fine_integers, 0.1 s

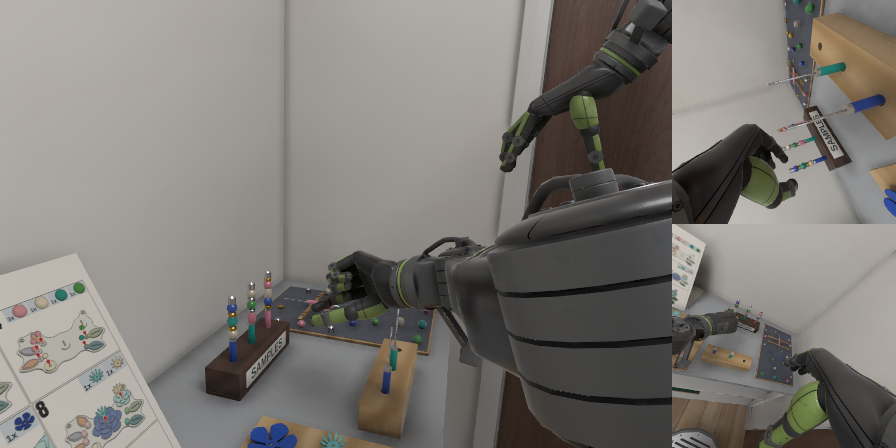R 294 42 368, 0 0 -100, 100 0 0, 96, tips 15 -12 123, 21 106 124, 4 106 125, -13 107 122, -28 104 102. L 521 272 158, 74 51 -44, -57 82 -3, 14, tips 14 -26 124, 15 -67 126, 7 -43 74, -10 -40 66, -21 -39 59. Base. Camera 183 695 404, 58 -78 -21, -80 -60 3
29385,4245,36825,-22215,-22205,29,9600,1494,-1202,12307,2111,10564,12424,394,10632,12533,-1255,10667,12163,-2815,10435,10223,52080,27221,15839,-6304,19416,3564,1391,1440,-2616,12434,1483,-6698,12577,655,-4315,7394,-989,-3995,6567,-2144,-3883,5941,0,0,0

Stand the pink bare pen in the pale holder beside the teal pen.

29359,4259,36828,-22212,-22209,26,9600,1492,-1200,12307,2112,10562,12425,393,10631,12533,-1256,10666,12164,-2816,10434,10224,52833,28213,13686,-7165,20740,3365,1435,1448,-2582,12435,1462,-6730,12566,648,-4326,7417,-993,-3986,6567,-2064,-3892,5934,8,-1,0
